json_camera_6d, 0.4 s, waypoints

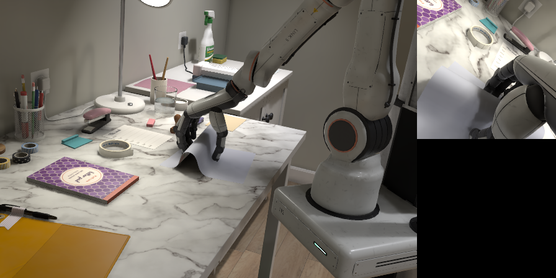R -24 34 1384, -9 93 36, -94 -20 29, 70, tips 21 20 177, 30 108 177, 6 115 177, -18 110 173, -39 113 155. Camera 550, 9 -93 -36
{"arm": {"position": [-0.024, 0.034, 1.384], "rotation": [-0.339, 0.315, -0.886, -0.936, -0.203, 0.286], "gripper": 0.070, "thumb": [0.021, 0.020, 0.177], "index": [0.030, 0.108, 0.177], "middle": [0.006, 0.115, 0.177], "ring": [-0.018, 0.110, 0.173], "little": [-0.039, 0.113, 0.155]}}

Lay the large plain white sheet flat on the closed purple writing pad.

{"arm": {"position": [-0.023, 0.036, 1.384], "rotation": [-0.337, 0.317, -0.887, -0.936, -0.211, 0.281], "gripper": 0.051, "thumb": [0.022, 0.032, 0.176], "index": [0.030, 0.098, 0.178], "middle": [0.006, 0.107, 0.177], "ring": [-0.018, 0.102, 0.173], "little": [-0.039, 0.105, 0.155]}}
